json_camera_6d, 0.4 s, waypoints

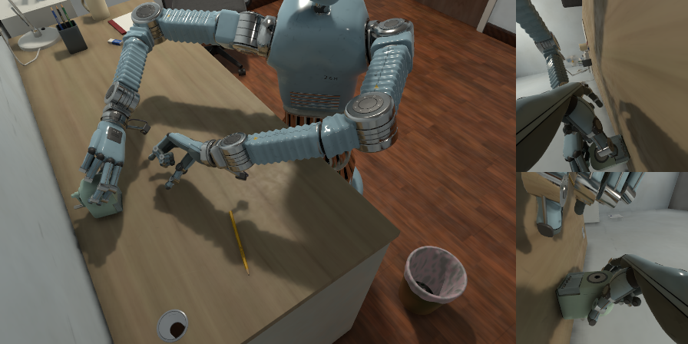R -390 39 858, -58 78 24, 37 51 -77, 80, tips 16 37 127, 26 132 127, 6 135 127, -10 63 71, -21 61 63. L -251 -7 921, -70 71 11, 53 62 -58, 61, tips 16 -31 127, 16 -147 127, 7 -69 81, -9 -63 72, -20 -60 63. Camera 1487, -6 -64 -77
{"right": {"position": [-0.390, 0.039, 0.858], "rotation": [0.728, 0.358, 0.585, 0.368, 0.515, -0.774], "gripper": 0.080, "thumb": [0.016, 0.037, 0.127], "index": [0.026, 0.132, 0.127], "middle": [0.006, 0.135, 0.127], "ring": [-0.010, 0.063, 0.071], "little": [-0.021, 0.061, 0.063]}, "left": {"position": [-0.251, -0.007, 0.921], "rotation": [0.481, 0.342, 0.807, 0.533, 0.617, -0.579], "gripper": 0.061, "thumb": [0.016, -0.031, 0.127], "index": [0.016, -0.147, 0.127], "middle": [0.007, -0.069, 0.081], "ring": [-0.009, -0.063, 0.072], "little": [-0.020, -0.060, 0.063]}}

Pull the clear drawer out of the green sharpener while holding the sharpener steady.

{"right": {"position": [-0.389, 0.040, 0.858], "rotation": [0.728, 0.358, 0.584, 0.368, 0.515, -0.774], "gripper": 0.071, "thumb": [0.016, 0.038, 0.127], "index": [0.026, 0.124, 0.127], "middle": [0.007, 0.127, 0.127], "ring": [-0.010, 0.063, 0.071], "little": [-0.020, 0.061, 0.063]}, "left": {"position": [-0.258, -0.001, 0.927], "rotation": [0.481, 0.342, 0.808, 0.533, 0.617, -0.579], "gripper": 0.061, "thumb": [0.015, -0.031, 0.127], "index": [0.016, -0.147, 0.127], "middle": [0.007, -0.069, 0.082], "ring": [-0.009, -0.063, 0.072], "little": [-0.020, -0.061, 0.063]}}
